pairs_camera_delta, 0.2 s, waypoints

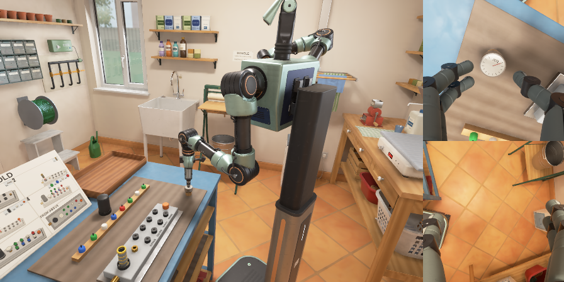R 243 -310 1522, -22 67 71, 39 -60 70, 126, tips 0 -75 146, 12 74 147, -12 74 147. L -114 196 1204, -3 92 39, 9 39 -92, 50, tips 0 34 145, 12 -33 146, -12 -33 147. Base. Camera 745, 3 -92 -39

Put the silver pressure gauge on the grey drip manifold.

R: position x=+0 y=+0 z=+0 rotation rx=+0.1 ry=+0.0 rz=-0.1 | L: position x=+0 y=+0 z=+0 rotation rx=+0.0 ry=+0.0 rz=+0.0 grip=+1 thumb thumb_x=+0 thumb_y=+0 thumb_z=+0 index index_x=+0 index_y=+0 index_z=+0 middle middle_x=+0 middle_y=+0 middle_z=+0 | base forward=+0 left=+0 turn_left=+0.0
